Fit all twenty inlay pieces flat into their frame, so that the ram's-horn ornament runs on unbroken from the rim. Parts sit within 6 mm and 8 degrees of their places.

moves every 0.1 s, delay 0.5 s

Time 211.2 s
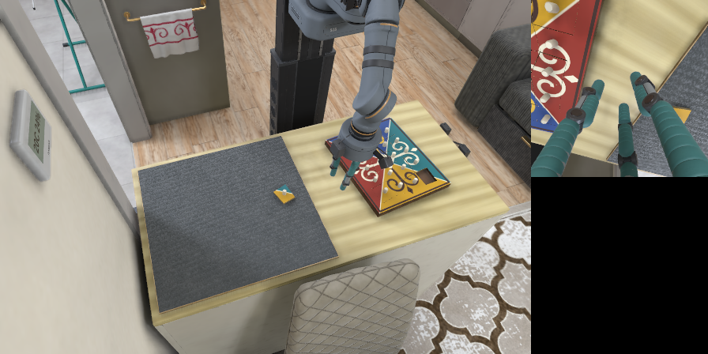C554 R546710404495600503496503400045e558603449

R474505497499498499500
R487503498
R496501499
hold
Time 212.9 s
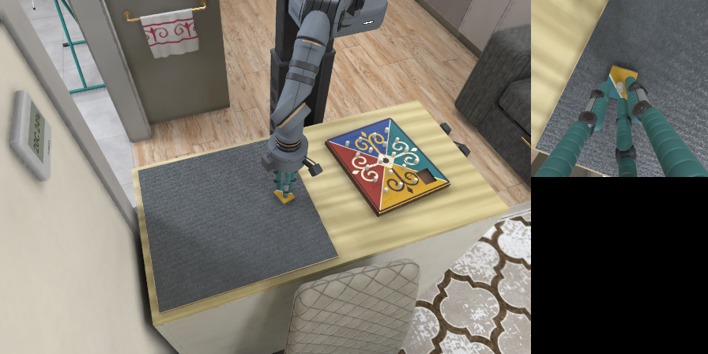C554 R512720401500600500505500400019e531614446

hold
hold
R500500500
hold
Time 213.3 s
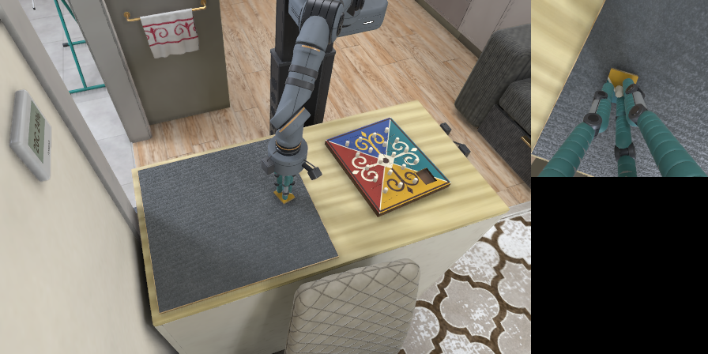C554 R512722401500600500505500400016e531615446

hold
R500497500
R500494500
R501487500
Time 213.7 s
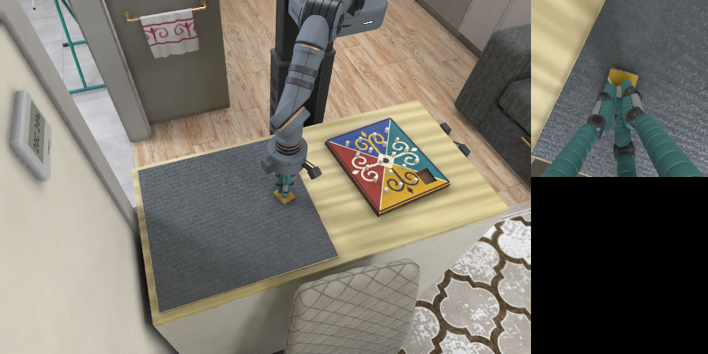C554 R512722401500600499505499400010e531615446

R505481501
R515477502501501500500
R527478504
R544482507501502501500
R558488508500504501500
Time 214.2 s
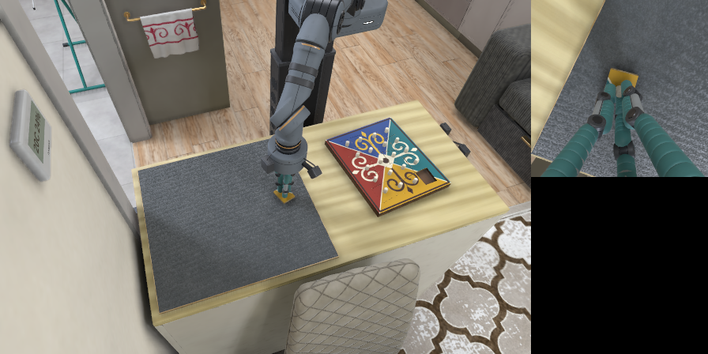C554 R512720401500600499505499400010e531613447

R566494509500504500500
R570498510501504500500
R570500510501504500500
R569500509501504500500
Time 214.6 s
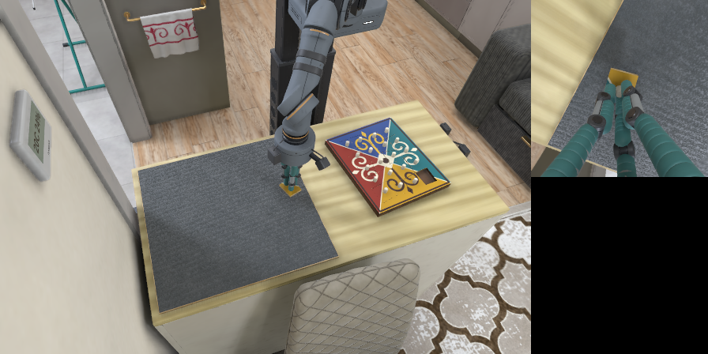C554 R520710402500600499504499400010e540604450

R570500509500504499500
R570500510500504499500
R570500510500504499500
R570501510500504500500
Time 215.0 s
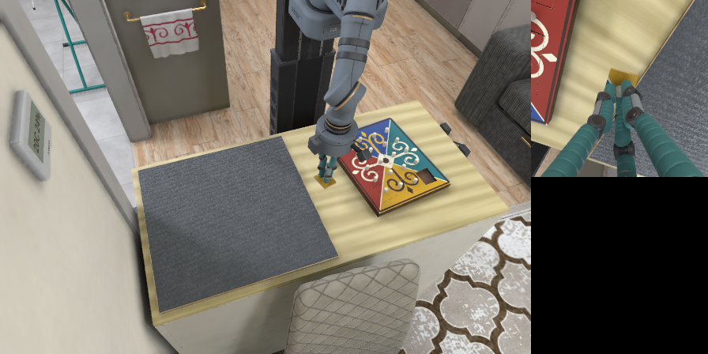C554 R549708406499600500498500400010e561598453

R570504510500504500500
R568508509500503500500
R560512508500503499500
R550515507500503499500
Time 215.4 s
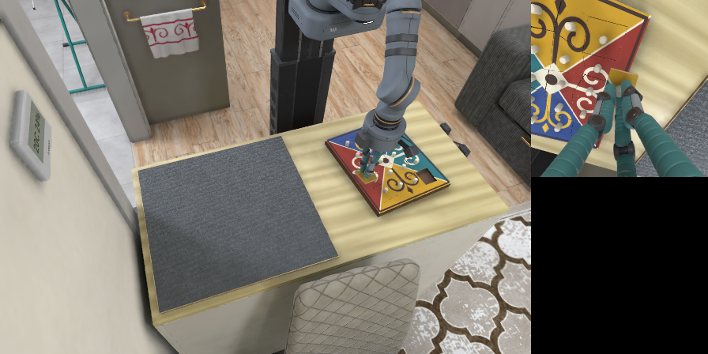C554 R579708410500600500492500400010e580597457

R534515504500502499500
R519513502
R508509501
R502504500
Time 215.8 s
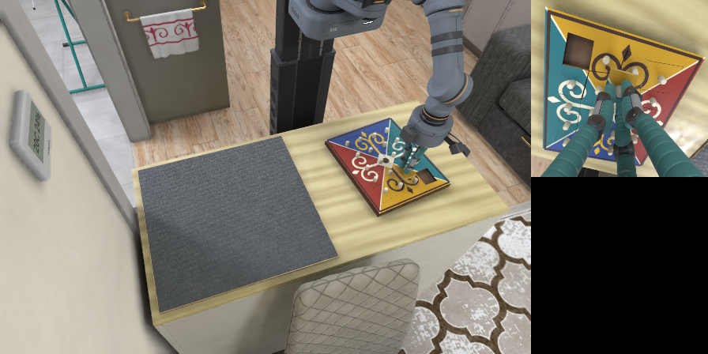C554 R608711414499600500486500401010e599602460

hold
R499501500
R499500499500501500500
hold
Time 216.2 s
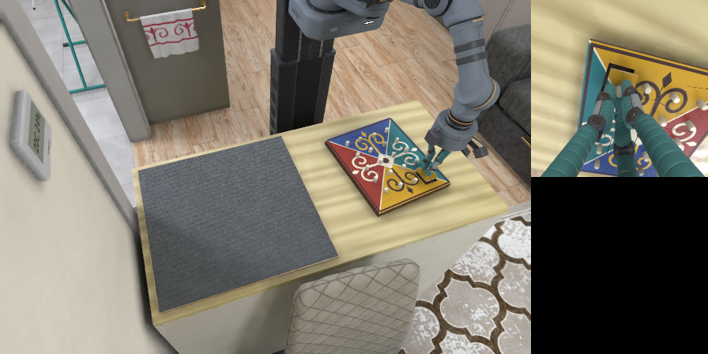C554 R621717416499600500484500401010e605608460

hold
R500501500
R500502500
R500503500
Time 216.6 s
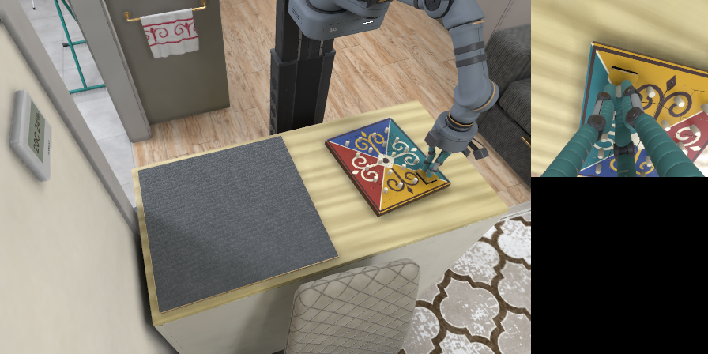C554 R621717416500600500484500401010e605608460

R500504500
R500505500
R500506500
R500506500
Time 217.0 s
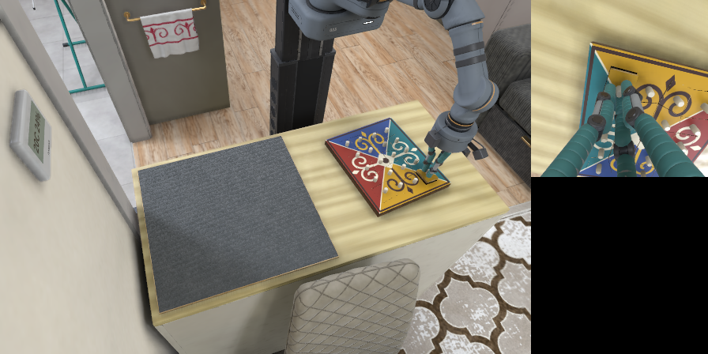C554 R621718416500600500483500401010e605608460

R500504500
R500502500
hold
hold
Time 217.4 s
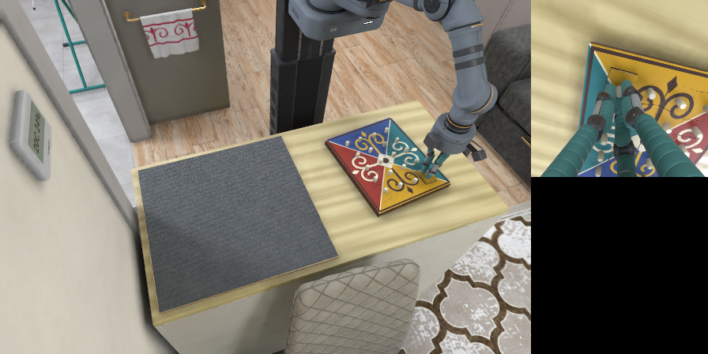C554 R621719416500600500483500401010e605610459

R500501500500500500510
R500501500500499500508
hold
hold
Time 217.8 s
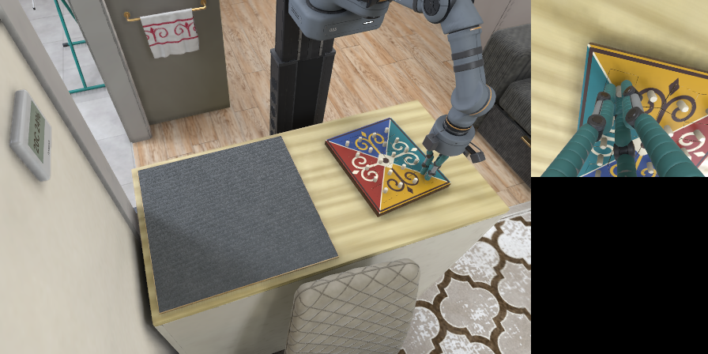C554 R621721416500600500483500401010e605610459

R500499500500500500506
R500497500
R500492500500500500513
R499482502
R497471505500500500517
